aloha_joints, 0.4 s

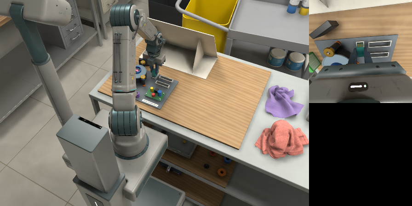R joints -28 38 -16 108 17 37 1, 532 137 69, 0 0 -100, 1 -100 0, 19. Torso joints 524. Base. Camera -467 -446 1180, 55 33 -77, 48 -88 -3
[-0.497, 0.661, -0.280, 1.881, 0.294, 0.638, 0.022, 0.17, 0.524, 0.000, 0.000, 0.000]

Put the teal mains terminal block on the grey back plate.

[-0.486, 0.693, -0.265, 1.881, 0.305, 0.605, 0.014, 0.09, 0.524, 0.000, 0.000, 0.000]
